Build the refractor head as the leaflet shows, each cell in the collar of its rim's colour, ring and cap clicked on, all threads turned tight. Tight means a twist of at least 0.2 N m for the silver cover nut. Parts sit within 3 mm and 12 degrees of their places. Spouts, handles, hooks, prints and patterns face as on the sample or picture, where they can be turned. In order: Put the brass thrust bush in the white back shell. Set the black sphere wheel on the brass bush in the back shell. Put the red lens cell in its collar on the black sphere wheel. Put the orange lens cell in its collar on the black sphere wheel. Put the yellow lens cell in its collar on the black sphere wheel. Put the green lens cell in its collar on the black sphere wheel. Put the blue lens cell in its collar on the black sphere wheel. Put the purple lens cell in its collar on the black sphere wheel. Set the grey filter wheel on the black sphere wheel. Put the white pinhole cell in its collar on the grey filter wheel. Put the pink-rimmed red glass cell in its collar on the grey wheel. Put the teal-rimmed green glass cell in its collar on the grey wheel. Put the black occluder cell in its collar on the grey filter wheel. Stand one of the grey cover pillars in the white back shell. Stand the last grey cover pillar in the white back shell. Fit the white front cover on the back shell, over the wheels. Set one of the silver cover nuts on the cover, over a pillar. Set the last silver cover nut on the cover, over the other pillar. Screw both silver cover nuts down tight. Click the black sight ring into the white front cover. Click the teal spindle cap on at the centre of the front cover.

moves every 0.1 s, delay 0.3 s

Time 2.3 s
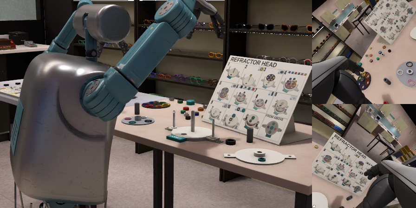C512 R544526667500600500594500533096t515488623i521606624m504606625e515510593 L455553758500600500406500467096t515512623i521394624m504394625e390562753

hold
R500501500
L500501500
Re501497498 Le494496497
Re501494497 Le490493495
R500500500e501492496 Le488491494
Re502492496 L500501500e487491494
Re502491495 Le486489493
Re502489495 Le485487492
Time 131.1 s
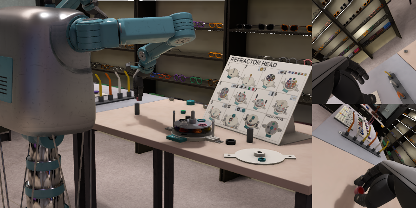C512 R488595739500600501476499597015t515531624i524562625m507562625e524519655 L436535829500600500442500418036t515479625i524428625m506427625e367534799

R534494457499506500500e499497448
R534493457499506500500e495497448
R534495457499506500500e492500448
R535493458500506500500e488503449
R534494458499506500500e485508450
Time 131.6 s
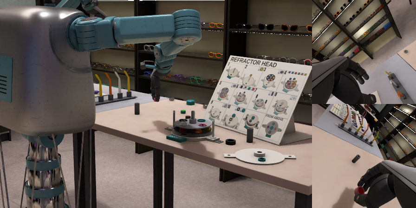C512 R506591716500600501487499599015t515531624i524562625m507562625e524517625 L436535829500600500442500419036t515479625i524428625m506427625e367533798

R535492458499506500500e483506455
R534494458499506500500
R534495458500506500500
R535497458500506500500
R534498459499505500500
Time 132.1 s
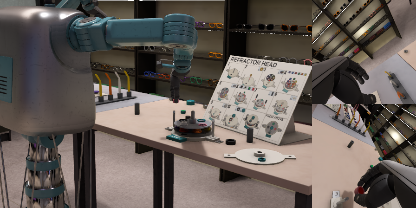C512 R524587693500600501499499600015t515531624i524562625m507562625e516521600 L436535829500600500442500418036t515479625i524428625m506427625e367534799

R531501461499505500500
R526507468499504499500
R520514476499503499500i500495499m499495498
R512522486500502500500
R505527495
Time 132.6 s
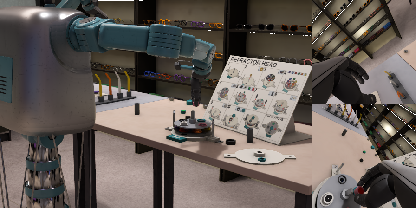C512 R541588672500600501508499600015t515531624i524562625m507562625e506526587 L436535829500600500442500418036t515479625i524428625m506427625e367534799

R501524499
R500516500
R500508500
hold
hold
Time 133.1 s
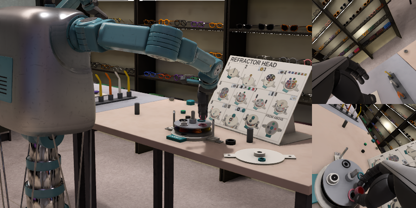C512 R544599668500600500510500600015t515532624i525562625m506561625e507526588 L436535829500600500442500418036t515479625i524428625m506427625e367534799

hold
R499505500499500499500
R499509499t501507498i499497499m500496499
R499507499t500502500i500499500m500499500
Rt500499500i500501500m500501500
Rt500499500i500501500m500501500
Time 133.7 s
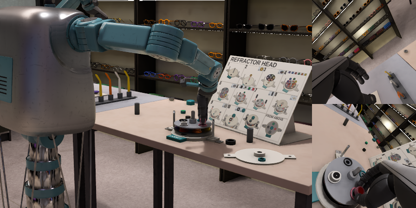C512 R544601668501600500510500600015t515532624i524562625m506562625e507526588 L436535829500600500442500418036t515479625i524428625m506427625e367534799

Rt500498500i500502500m500502500
Rt500498500i500503500m500503500
Rt500495500i500506500m500506500
Rt500495500
Rm500504500
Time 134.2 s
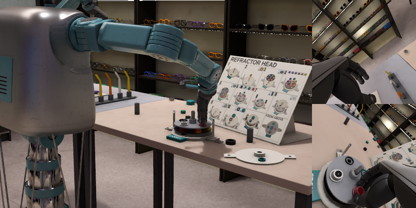C512 R544602668501600500510500600020t515529624i525564626m506564625e508526588 L436535829500600500442500418036t515479625i524428625m506427625e367534799

Ri499501500
hold
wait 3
R501490500
R500478500
R500469503
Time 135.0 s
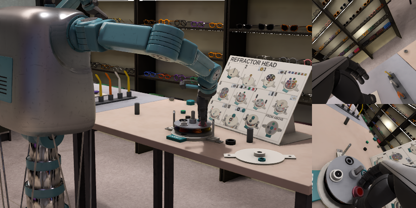C512 R544602668501600500510500600030t515524624i524569626m506570625e508526588 L436535829500600500442500418036t515479625i524428625m506427625e367534799

R499467507500501500500
R498475518
R496487531500502501500
R495495544500502501500
R493499551500503500500
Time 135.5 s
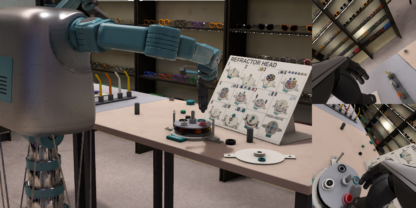C512 R544589670501600500511500599030t515524624i524569626m506570625e506526586 L436535829500600500442500418036t515479625i524428625m506427625e367534799

R493502553500503500500
R493506553500503500500
R494509553501503500500e520491549
R493512553501503500500
R493512553
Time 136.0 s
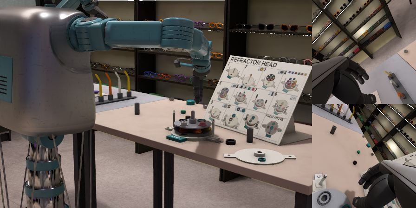C512 R541587694500600499515501599030t515524624i524569626m506570625e517522602 L436535829500600500442500418036t515479625i524428625m506427625e367534799

R493513553500503500500
R494513553
R494513554501503499500
R493513553501503499500
R493513553501503500500e492509554
